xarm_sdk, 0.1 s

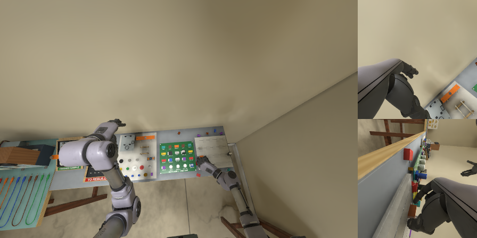R 328 -184 30, 86 1 -51, 8 98 15, 22, tips 15 20 125, 23 71 126, 5 43 69, -11 41 61, -27 38 55. L 428 265 373, 7 6 -100, -99 15 -6, 96, tips 15 12 123, 26 -105 124, 5 -106 125, -16 -106 122, -40 -102 103. Base. Head -6 64. Camera 221 -6 930, 43 -4 -90, -10 -100 0
right.set_servo_cartesian([328.0, -184.3, 30.0, 163.3, 57.6, 161.2])
right.set_gripper_position(193)
right.move_thumb(15.5, 20.3, 124.9)
right.move_index(22.6, 71.2, 125.9)
right.move_middle(5.0, 43.1, 69.0)
right.move_ring(-11.4, 40.6, 61.4)
right.move_little(-27.2, 38.2, 55.3)
left.set_servo_cartesian([427.5, 264.6, 373.3, -176.8, 4.1, -98.6])
left.set_gripper_position(850)
left.move_thumb(15.0, 12.2, 123.0)
left.move_index(25.9, -105.4, 124.4)
left.move_middle(5.0, -106.2, 125.3)
left.move_ring(-16.1, -106.3, 121.7)
left.move_little(-39.7, -101.9, 103.2)
base.move(0.0, 0.0, 0.0)
head.move(-5.7, 64.3)

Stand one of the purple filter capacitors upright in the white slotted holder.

right.set_servo_cartesian([328.4, -184.5, 30.2, 163.3, 57.6, 161.2])
right.set_gripper_position(188)
right.move_thumb(15.5, 21.3, 124.9)
right.move_index(22.1, 71.8, 125.9)
right.move_middle(5.0, 43.2, 73.3)
right.move_ring(-11.5, 40.0, 64.8)
right.move_little(-27.4, 37.6, 58.1)
left.move_thumb(15.0, 11.9, 123.1)
left.move_little(-39.5, -102.2, 103.5)
base.move(-0.1, 0.0, 0.0)
